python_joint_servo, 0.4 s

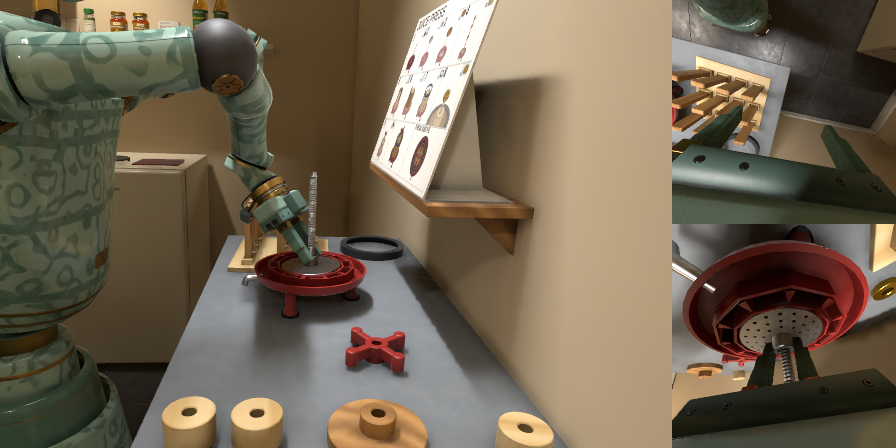R joints 114 -6 -124 95 -140 94 -74, 530 -5 89, 55 -28 -78, 46 89 1, 26. L joints 158 84 -126 116 153 -133 82, 389 425 276, 0 0 -100, 0 100 0, 110. Torso joints 246. Base. Camera 486 -851 362, 10 96 -24, 99 -10 4
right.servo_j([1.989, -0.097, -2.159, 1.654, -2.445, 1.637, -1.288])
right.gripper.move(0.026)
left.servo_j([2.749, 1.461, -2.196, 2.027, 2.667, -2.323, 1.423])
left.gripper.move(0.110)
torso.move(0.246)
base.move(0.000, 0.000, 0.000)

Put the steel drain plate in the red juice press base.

right.servo_j([1.961, -0.106, -2.177, 1.641, -2.463, 1.623, -1.268])
right.gripper.move(0.000)
